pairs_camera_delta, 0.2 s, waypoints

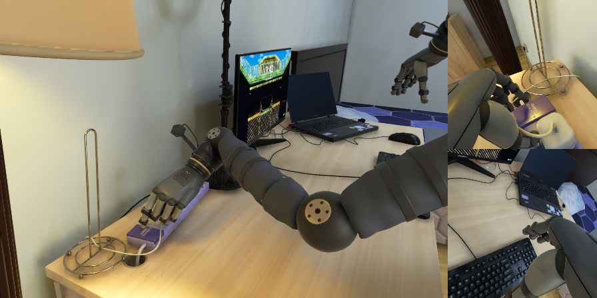R 516 -151 916, -2 94 34, -16 -34 93, 96, tips 15 -12 123, 21 106 124, 4 106 125, -13 107 122, -28 104 102. L -152 153 719, -45 84 32, 43 -11 90, 37, tips 15 -11 124, 15 -83 125, 6 -43 74, -10 -40 66, -21 -39 60. Camera 452, 2 -94 -34

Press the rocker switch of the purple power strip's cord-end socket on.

R: position x=+0 y=+0 z=+0 | L: position x=-1 y=+5 z=+2 grip=+1 thumb thumb_x=+0 thumb_y=+0 thumb_z=+0 index index_x=+0 index_y=+0 index_z=+0 middle middle_x=+0 middle_y=+0 middle_z=+0 ring ring_x=+0 ring_y=+0 ring_z=+0 little little_x=+0 little_y=+0 little_z=+0
